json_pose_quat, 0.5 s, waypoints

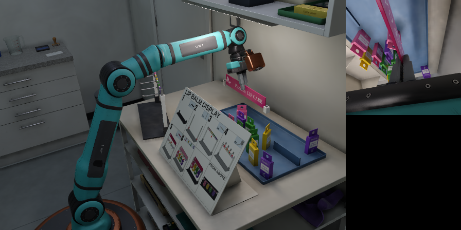R 824 -199 183, -7 -37 -92, 98 -20 1, 3. Base. Camera -151 -1142 809, 46 74 -49, 82 -56 -8
{"arm": {"position": [0.824, -0.199, 0.183], "rotation": [0.124, 0.761, 0.619, -0.149], "gripper": 0.003}, "base": [0.000, 0.000, 0.000]}

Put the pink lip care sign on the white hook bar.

{"arm": {"position": [0.690, -0.051, 0.247], "rotation": [0.114, 0.795, 0.575, -0.154], "gripper": 0.000}}
